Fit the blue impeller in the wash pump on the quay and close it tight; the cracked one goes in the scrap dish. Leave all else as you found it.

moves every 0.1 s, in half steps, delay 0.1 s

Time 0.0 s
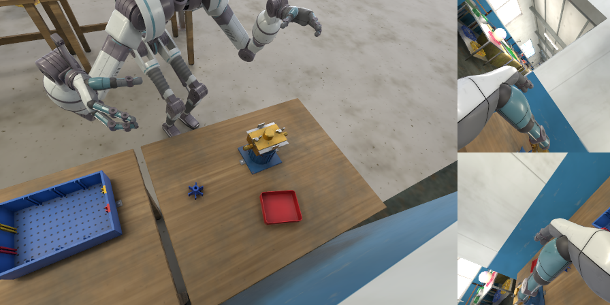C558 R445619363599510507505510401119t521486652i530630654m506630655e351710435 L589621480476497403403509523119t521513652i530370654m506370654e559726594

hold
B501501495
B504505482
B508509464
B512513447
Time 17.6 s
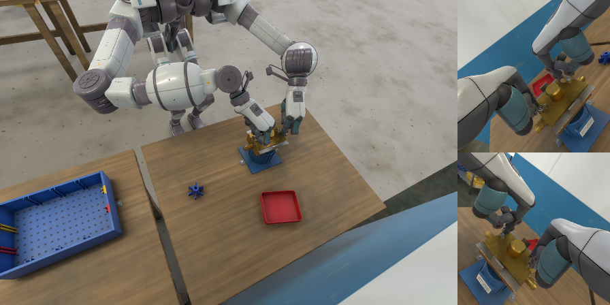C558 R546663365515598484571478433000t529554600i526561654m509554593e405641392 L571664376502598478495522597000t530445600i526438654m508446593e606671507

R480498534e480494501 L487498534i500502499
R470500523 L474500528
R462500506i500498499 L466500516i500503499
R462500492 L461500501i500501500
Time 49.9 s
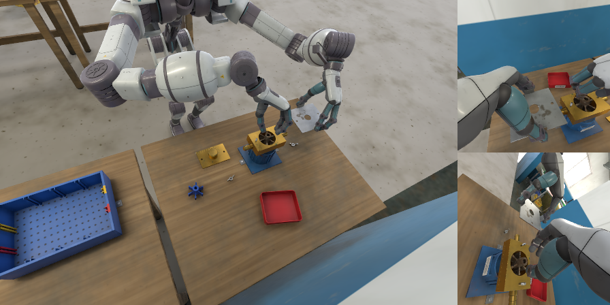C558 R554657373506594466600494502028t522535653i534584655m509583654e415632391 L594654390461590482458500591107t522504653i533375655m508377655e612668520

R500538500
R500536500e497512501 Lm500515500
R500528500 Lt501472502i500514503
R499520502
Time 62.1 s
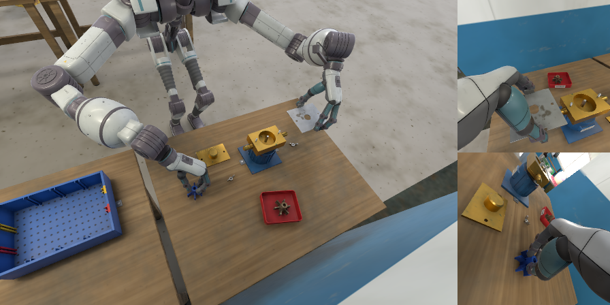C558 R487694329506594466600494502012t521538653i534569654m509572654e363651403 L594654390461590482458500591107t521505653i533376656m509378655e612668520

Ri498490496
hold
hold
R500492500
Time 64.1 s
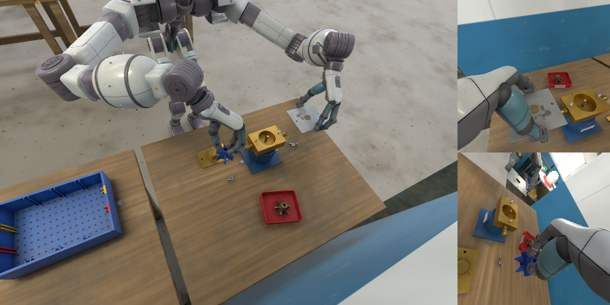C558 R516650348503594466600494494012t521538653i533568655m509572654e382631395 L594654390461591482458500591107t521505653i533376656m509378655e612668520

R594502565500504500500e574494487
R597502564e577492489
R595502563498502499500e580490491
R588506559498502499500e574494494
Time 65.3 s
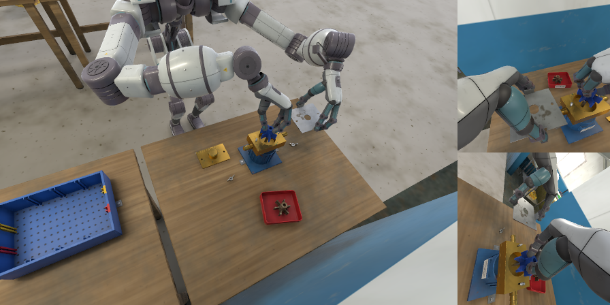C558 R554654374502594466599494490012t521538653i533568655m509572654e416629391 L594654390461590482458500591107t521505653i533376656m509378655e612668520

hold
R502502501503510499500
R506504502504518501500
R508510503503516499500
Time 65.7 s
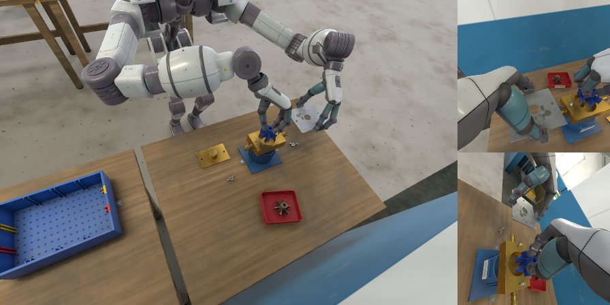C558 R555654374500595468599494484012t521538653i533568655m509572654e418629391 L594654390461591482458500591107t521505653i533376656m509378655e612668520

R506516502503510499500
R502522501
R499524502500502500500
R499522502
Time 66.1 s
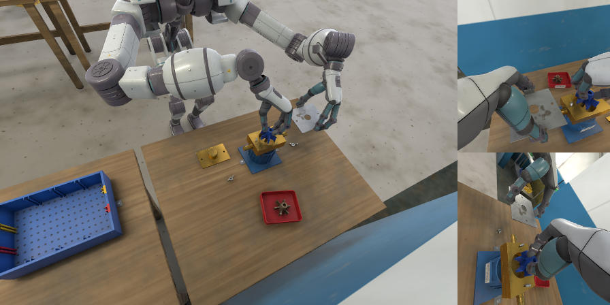C558 R555658374499595469598494479012t521538653i533568655m509572654e418631391 L594654390461590482458500591107t521505653i533376656m509378655e612668520

R500516500
R500508500e500496500
hold
hold
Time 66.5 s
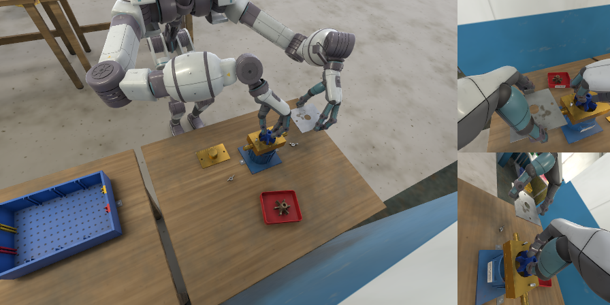C558 R555661374499595468598494479012t521538653i533568655m509572654e418631391 L594654390461590482458500591107t521505653i533376656m509378655e612668520

hold
hold
R500508500
R500518500t503516496
R498524499
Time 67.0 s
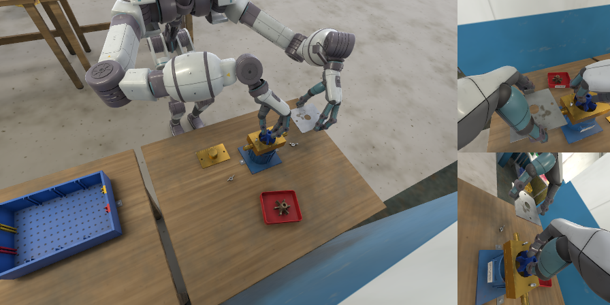C558 R555662374499595468598494479012t521538653i533568655m509572654e418632391 L594654390461590482458500591107t521505653i533376656m509378655e612668520

R498522499
R499514502
R499506502t502512497i499495498m499494498
Rt501504499i500498499m500498499
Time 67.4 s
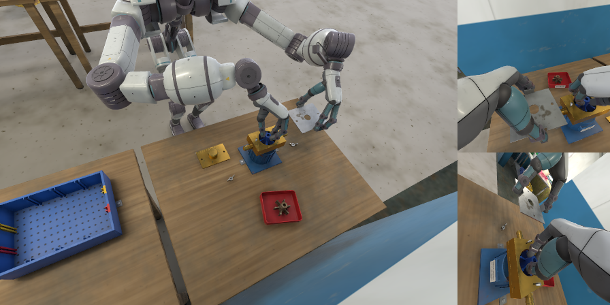C558 R555665374499595468598494479012t522538653i533568655m509572654e418634391 L594653390461590482458500591107t521505653i533376656m509378655e612668520

R500504500500498500500t500499500i500501500m501500500
Rm500501500
Rt500499500i500501500
Ri500502500m500501500
Rt500497500i500504501m500503500
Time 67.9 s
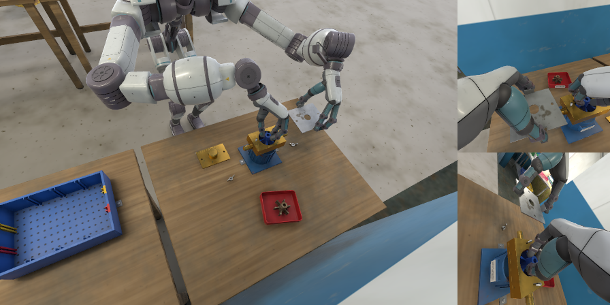C558 R555665374500595468598494480015t522535654i533569654m509573655e417634391 L594654390461590482458500591107t521505653i533376656m509378655e612668520

Rt500494499i500511500m500509499
Rt500492500i501518500m500511500
Rt500492500i500522499m500510500
Rt500496500i500520499
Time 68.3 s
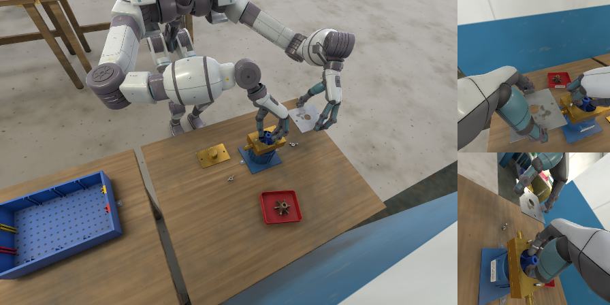C558 R555665374500595468598494480033t521529653i533581654m509583654e417634391 L594654390461590482458500591107t521505653i533376656m509378655e612668520

R501500498t500498500i500513500
R500492500
R500480500t500501500i500503501
R500460500i500495501
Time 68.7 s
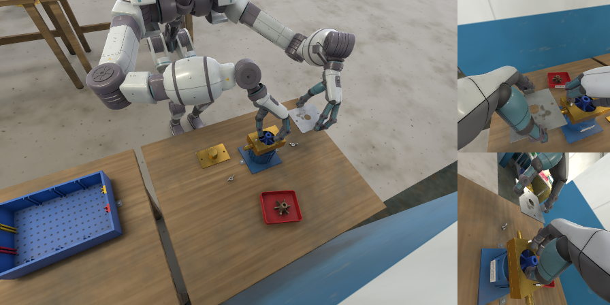C558 R555665374499595468598494480044t521527653i533597654m509587654e418634391 L594654390461590482458500591107t521505653i533376656m509378655e612668520

R497444501t500497500m500505500
R471444500499502502500t500493500i500499500m500508500e481466499
R439456498t500490500i500505500m500510500e448472499
R407476496499504502500e421488500
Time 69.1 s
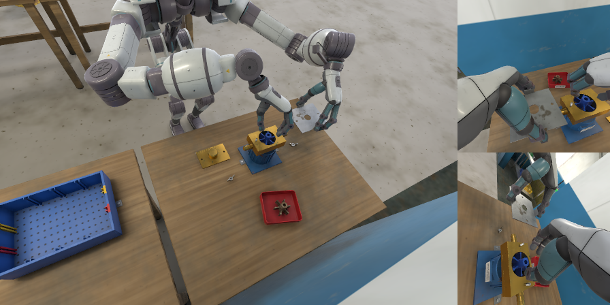C558 R552655374499595468598494479050t522524653i533594654m509593654e413628391 L594654390461590482458500591107t521505653i533376656m509378655e612668520

R391494495497506501500e401500504
R385506496496506502500e396506508
R385510496496506502500e393508513
R387514497498506503500e397508518 L492498497
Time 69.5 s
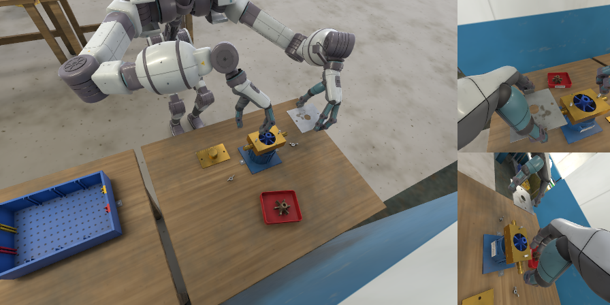C558 R530653373497594465597494476059t521518653i533598654m509598654e392629393 L594654390461590482458500591107t521505653i533376656m509378655e612668520

R388520495498506503500e394510523 L481496492
R400544496498506503500e404518525 L457498481
R415572494497506505500 L435500471
R446592495497506505500 L414496460
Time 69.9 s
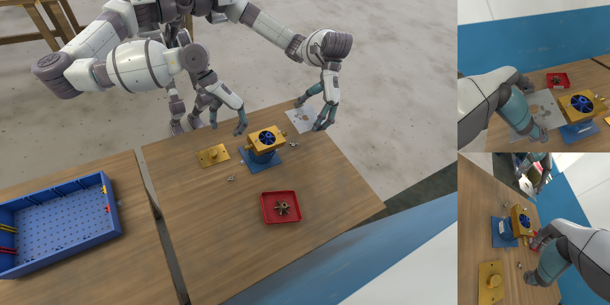C558 R509660372494593463596495472060t522518653i533598654m509598654e373633398 L588654388461590482458500591107t521505653i533376656m509378655e610668515

R472608498498506503500 L401498454
R493604500496506502500e487540506 L395500452500502500500t501471501i499516503
R498590499 L397498453
R500562500497502501500 L410502462
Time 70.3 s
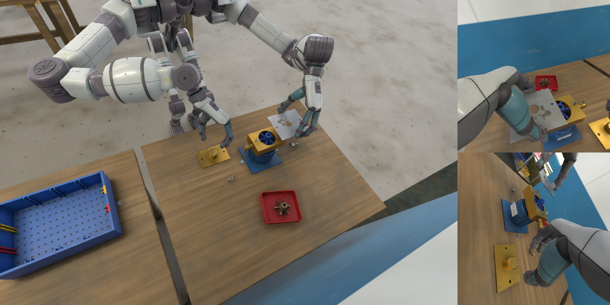C558 R503680371491592461595496468060t522518653i533598654m509598654e369641399 L568654378461591483458500591107t521505653i533377656m509378655e604669502

R499542502499502502500 L429508470
R501520503 L459518482t501473502i499514503e485506483
L481522492e496508499
L497516501t501475502m500513500
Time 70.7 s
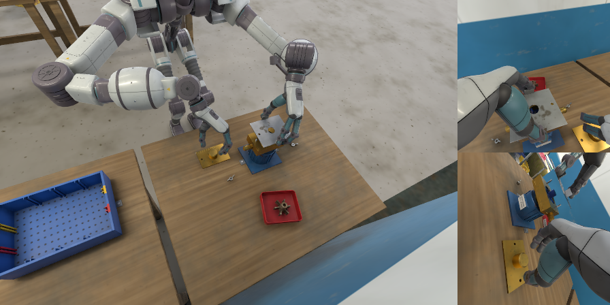C558 R503688371490591461594497467060t522518653i533598654m509598654e369644400 L555656373462591483458500591107t521505653i533376656m509378655e600670497

hold
Lt502472502m500513500
hold
R500500500
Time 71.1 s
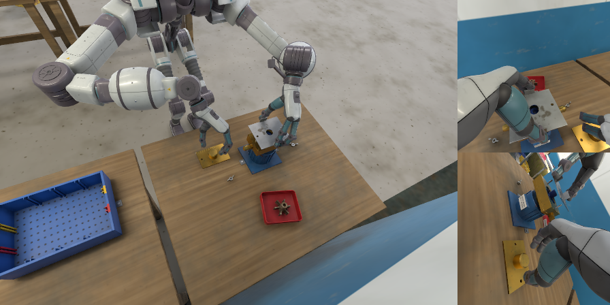C558 R503688371490591461594497467060t522518653i533598654m509598654e369644400 L555658373461590482459500591107t521505653i533377656m509378655e600671498

R500508500 L500504500497498501500
R500518500 L500510500493496500500
R500532500 L500518500494496501500
R501542498 L500518500
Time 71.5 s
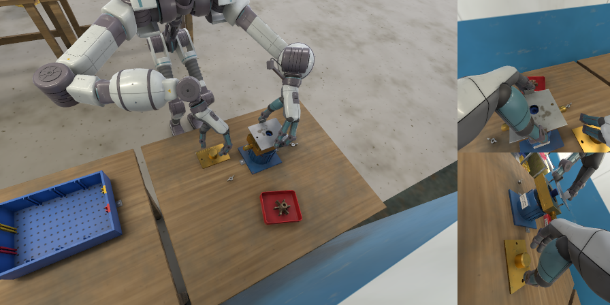C558 R503691371490591461594497467060t522518653i533598654m509598654e369646400 L555660373461590479457503590107t521505653i533377656m509378655e600674499

R500542500 L500520500499498502500
R500532500 L500522500
R499518502 L500518500
R500508500 L499514502
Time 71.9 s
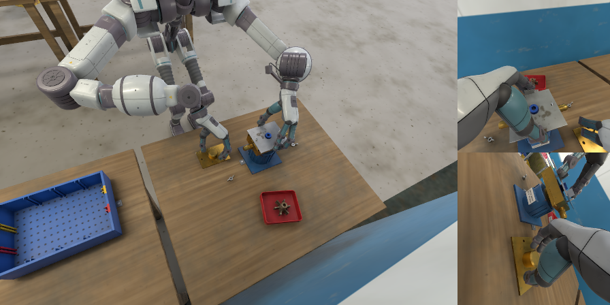C558 R503698371490591461594497467060t522518653i533598654m509598654e369649400 L555665373461589478456503590107t521505653i533377656m509378655e600677501

R500500500 L499510502
hold
hold
Rt500504500i500497500m500497500
Rt500507500i500494500m500494500
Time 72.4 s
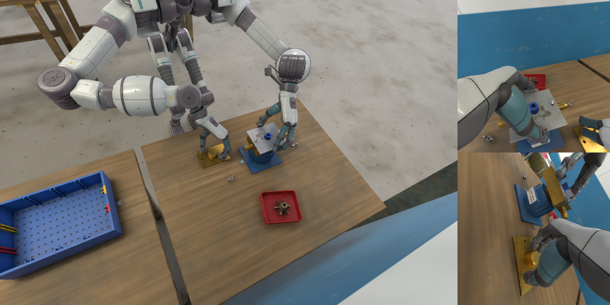C558 R503698371490591461594497467058t522519653i533598654m509598654e369649400 L555666373461589478456503590107t521505653i533377656m509378655e599677501

Rt500510500i500491500m500491500
Rt500511500i500490500m500490500
Rt500510500i500489500m500489500
Rt500509500i500489500m500489500
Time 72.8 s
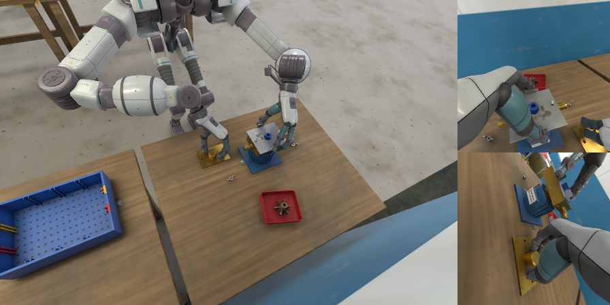C558 R503698371490591461595496468035t522531653i533587655m509586655e369649400 L555666373461589478456503590107t521505653i533377656m509378655e599677501

Rt500499500i500499500m500499500
Rt501511497i499497498m499496497
Rt502523493i499492497m499491495
Rt503527492i499489497m499488495
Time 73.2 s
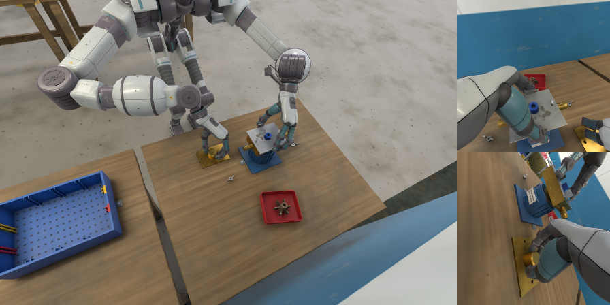C558 R503698371490591461594497467032t522532653i533585654m509585654e369649400 L555666373461589478456503590107t521505653i533377656m509378655e599677501

hold
Rt502527492i499486497m499486495
hold
hold
hold
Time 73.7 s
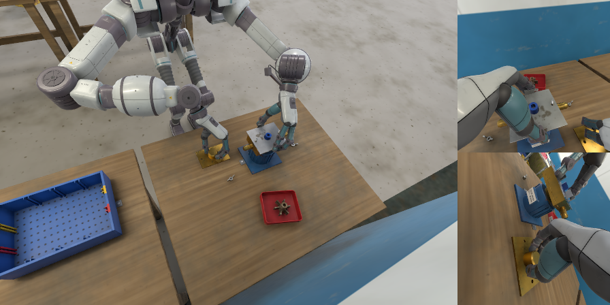C558 R503698371490591461594496467031t522533653i534584654m508584654e369649400 L555666373461589478456503590107t521505653i533377656m509378655e599677501

L500502500t501483502i499508502m500508500
L500502500500498500500t500497500i500501500m500501500
Lt500501500i500499500m500499500
R500500500
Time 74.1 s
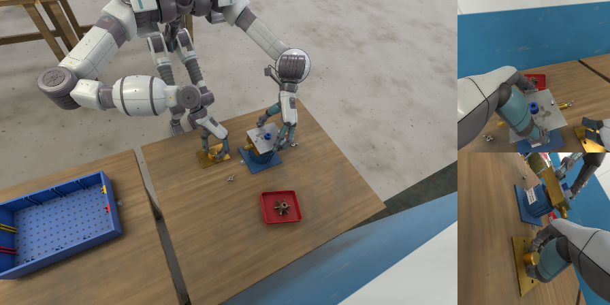C558 R503698371490591461594496467031t522533653i534584654m508584654e369649400 L555666373461589478455503589110t521508652i534377656m509378655e599677501

R500492500e499486497 Lt500500501i500499500m500499500
R500480500 L500498500i500499500m500499500
R500460500 L500490500t500502500m500496500
R502440501 L500478500t501506499i500497499m500494500
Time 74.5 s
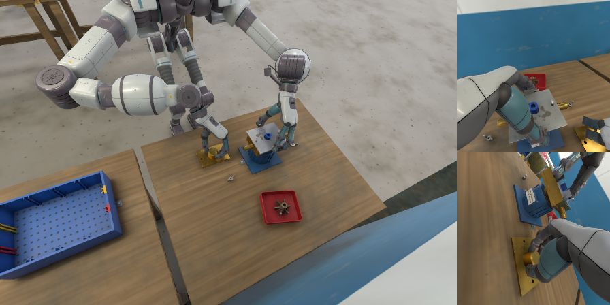C558 R503695371490591461594497467031t522533653i534584655m508584654e369647400 L555666373461589478455503589114t520510653i534376655m509376655e599677501

R501416503 L499460502i500495499m500495500
R501402503 L503446502t501495501i500498499m500501499
R501390503e509450494 L528448512502504494500t500489502i500503500m500506500
R501390503e509448494 L557462523503510488500t500487501i500507500m500509499
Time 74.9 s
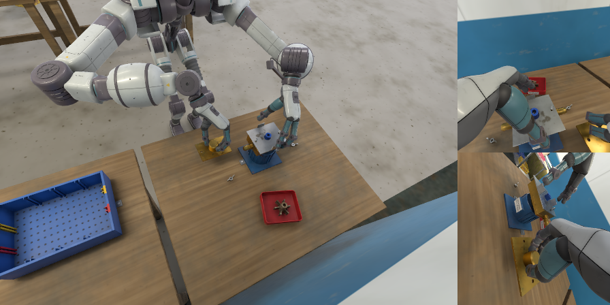C558 R503677371490591461595497468031t522533653i534584655m508584654e370640399 L557657373462590479456503590113t522508653i534375655m509374655e600672499

R508388503e517448492 L583480534504514486500t500489500i500509500m500510500
R519394503e527452489 L595496537506514484500t500490500i500510500m500511500
R545408504e555458482 L600506537507516483500t499490500i500510500m500511500
R572430504e580466477 L598512536505516482500t500489500i500510500m500511500
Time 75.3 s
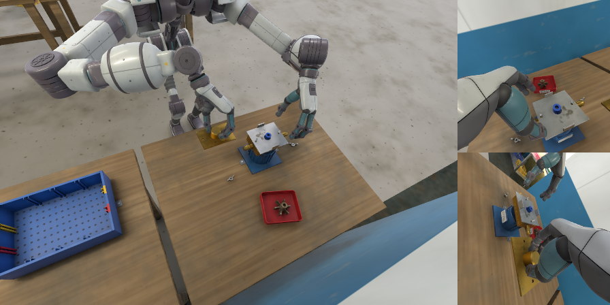C558 R505658371490591461595496468031t522533653i534584655m508584654e373632398 L573655379469594484464504593089t522495653i533386655m509386655e605668505

R595460505e596478475 L592530535506518480500t500489500i500510500m501510500
R605482505e605482479 L583552531507520478500t500490500i500511500m500510500
R609498505e608490483 L558576522507520478500t500491500i500511500m500511500
R608500507e604494488 L534590513507518478500t500492500i500511500m500511500
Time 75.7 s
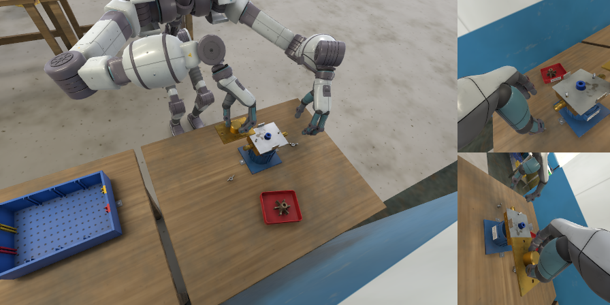C558 R524652372489591461594497467031t522533653i534584655m508584654e391627393 L591662386482598492478504597062t521482653i533400655m509400654e611666514

R607502506i497486496m501487496e601496493 L511606505508518481500t500492500i500511500m500511500
R604498506e598494498 L503602499505516482500t500491500i500511500m500511500
R592498506498498499500e585494501 L498594499506514484500t500491500i500506500m500505500
R575502506e570500503 L497576501503510488500t500497500i500505500m500504500
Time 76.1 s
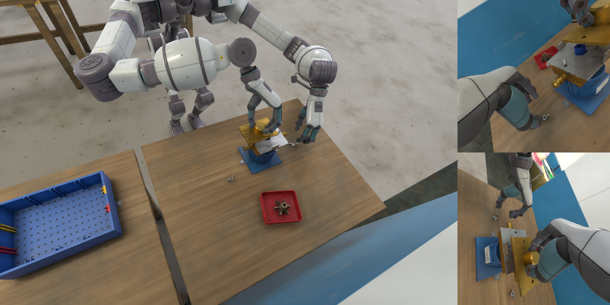C558 R548653373489592461595497468031t522533653i534584655m509584654e417625391 L594686388495600499492501600035t521470654i533415655m509415655e611672519

R544508503e539506502 L497552501501508491500i500501500m500501500
R519514503e516506501 L496532499502504494500t500496499i500504499m500504499
L497512501t500498500i500501500m500501500
R499500502 Lt500497500i500502500m500501500
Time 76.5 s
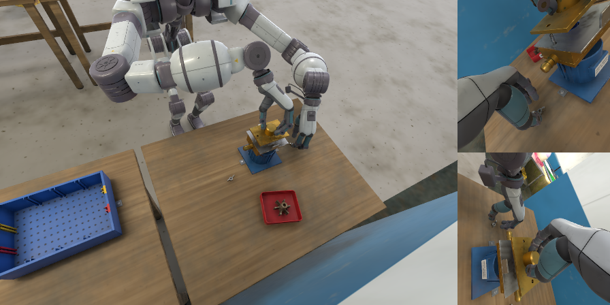C558 R555655374489591461595497468031t522533653i534584655m509584655e423626392 L594693388500600500495500600029t521467653i533418654m509418654e610675520

L499500502t500500501i500499500m500499500
Lt500501500
Lt500501500
R502502501502502497500
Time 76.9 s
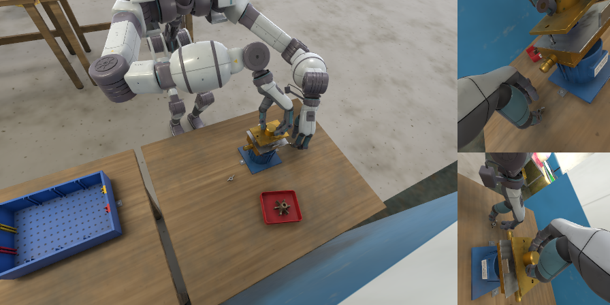C558 R554655374490591460595497468031t522533653i534584655m509584655e423626392 L594694388500600500495500600030t521468654i533417654m509417654e610675520

R502506501502504497500
R502512501
R502514501
R501518503
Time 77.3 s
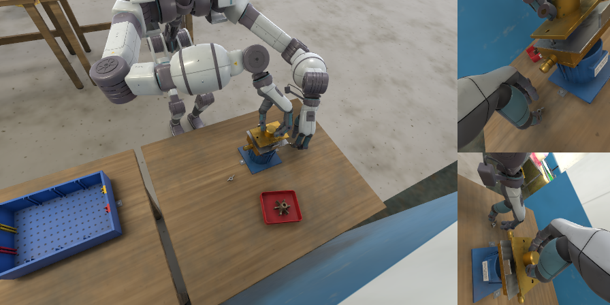C558 R555658374490592462594496466031t522533653i534584654m509584655e423627392 L594694388500600500495500600030t521468654i533417654m509417654e610675520

R499516502501500498500
R499514502
R500510500
R502506501
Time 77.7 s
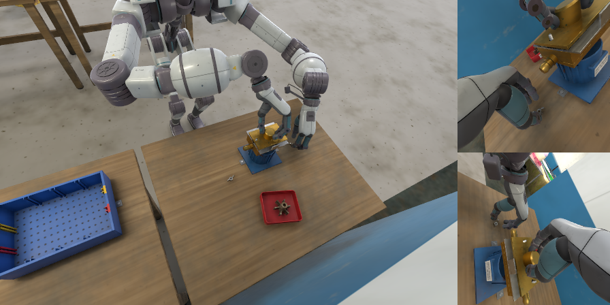C558 R555662374491592462594495466031t522533653i534584654m509584655e422631392 L594694388500600500495500600030t521468654i533417654m509417654e610675520

hold
hold
R499502502500498500500t500514497i499493498m500493498
Rt501500500i500499500m500499500
Rt500499500i500501500m500501500
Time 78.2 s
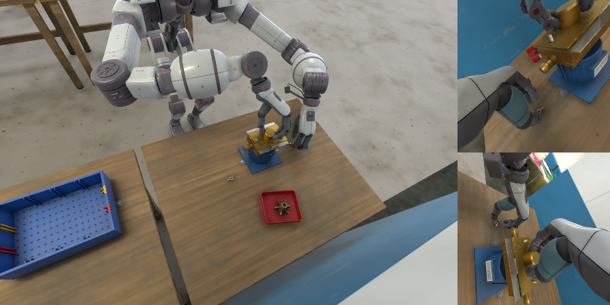C558 R555662374491592462594495467031t522533653i534584654m509584655e422631392 L594693388500600500495500600030t521468654i533417654m509417654e610675520

R500502500
Rt500500499i500501500m500501500
R500500500i500501500
R500490500t500496500i500505500m500505500
R500478500t500491500i500510499m500509499
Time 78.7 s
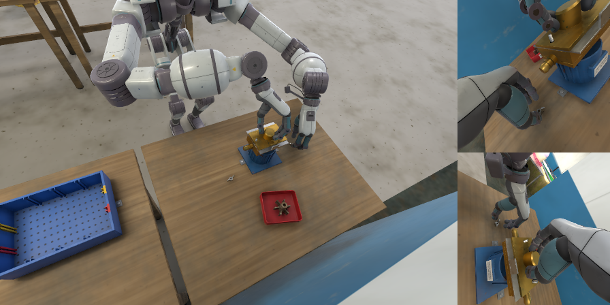C558 R555662374491592462594495467036t522530652i534586655m509587655e422631392 L594693388500600500495500600030t521468654i533417654m509417654e610675520

R500456500t500490501i500510500m500510499e504474501
R495446497t500502501i500497501m500496500e502466501
R473452475504504498500t500506500i500490500m500492500e481474499
R448470451509510497500t500507500i500489500m500489500
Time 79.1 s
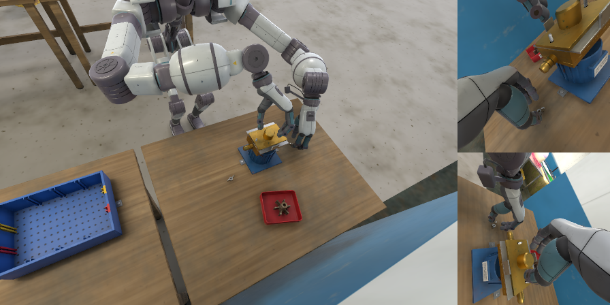C558 R554653373491592462594495467047t522524654i534592655m509591655e421625392 L594693388500600500495500600030t521468654i533417654m509417654e610675520

R427492430513514494500t500505500i500496500m500496500
R418506421514514493500i500497500m500497500
R416514418514516493500t499504500e428518500
R418518421514516493500t500504499i499496499m500497499e431514502
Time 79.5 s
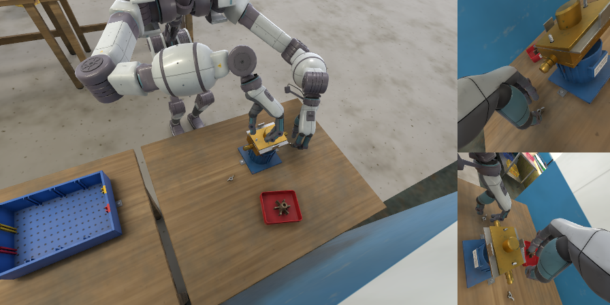C558 R540652360492596471591495458033t522531654i534584655m509584654e407629391 L594693388500600500495500600030t521468654i533417654m509417654e610675520

R423532428516518494500t500501500i499500500m500499500e437522504
R431556435517518492500i500501500e445536504
R449580450517518492500t500499500e456542505
R468598465517518492500m500501500
